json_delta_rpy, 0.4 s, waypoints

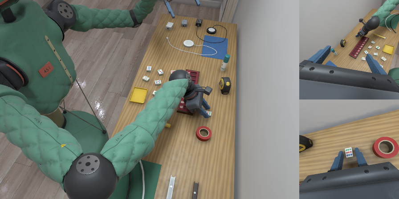R 849 15 26, 65 0 -76, 0 -100 0, 36. L 669 354 290, 57 -64 -51, -82 -45 -36, 110. Camera 741 -577 808, -15 60 -79, 97 25 0

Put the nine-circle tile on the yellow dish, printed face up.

{"right": {"position": {"x": 6.3, "y": 0.4, "z": -6.8}, "rotation": {"roll": 0.0, "pitch": -0.2, "yaw": 0.0}}, "left": {"position": {"x": -0.3, "y": 0.3, "z": 0.1}, "rotation": {"roll": 0.0, "pitch": -0.1, "yaw": 0.0}}}
